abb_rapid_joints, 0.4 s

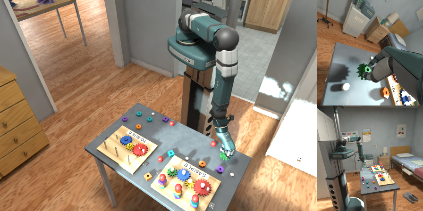R joints -74 75 102 -34 0, 185 491 52, 0 0 -100, 28 96 0, 9, tips 15 29 124, 15 63 126, 6 44 67. Torso joints 859. Base. Camera 852 863 1020, -42 -61 -67, -82 57 -2
MoveAbsJ [-73.9,75.2,101.9,-34.2,0.2], vmax, fine, tool0;
g_MoveTo 9.2;
Set_thumb [15.4,29.0,124.0];
Set_index [15.2,62.7,125.7];
Set_middle [6.5,43.6,66.7];
Set_torso [858.5];
Set_base [0.0,0.0,0.0];

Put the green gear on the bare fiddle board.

MoveAbsJ [-62.8,73.0,111.5,-41.2,0.2], vmax, fine, tool0;
g_MoveTo 0.0;
Set_thumb [16.4,37.8,122.0];
Set_index [17.2,52.5,122.6];
Set_middle [6.5,44.8,63.5];
